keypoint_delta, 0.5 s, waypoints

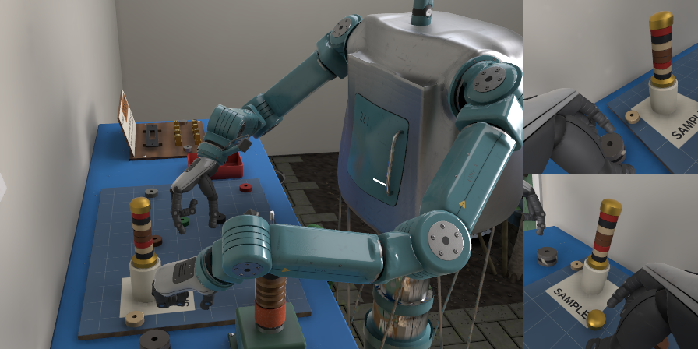R -123 593 1019, 17 90 -39, -91 0 -41, 31, tips 15 15 124, 15 78 125, 6 44 74. L -117 591 763, 1 91 42, 100 0 -2, 31, tips 15 -15 124, 15 -78 125, 6 -43 74. Base. Camera 696, 1 42 91, 100 -1 0

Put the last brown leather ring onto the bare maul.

R423547589468501471450501513t500499500i500500500m500500500 L500500500504499500495499500t500500500i500500500m500500500
